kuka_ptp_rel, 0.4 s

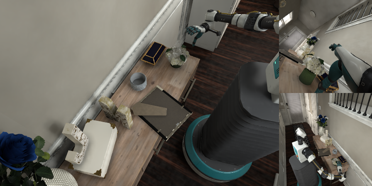R joints 9 51 49 154 -92 -108, 400 -399 905, 49 75 -44, 24 37 90, 96, tips 15 -36 106, 21 130 107, 4 130 109, -13 131 104, -30 123 85. Torso joints 380. Base. Camera 457 567 1798, 17 -49 -86, -97 -24 -6

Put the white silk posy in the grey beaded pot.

PTP_REL {A1 0.59, A2 -2.21, A3 2.08, A4 -2.04, A5 2.44, A6 0.22}
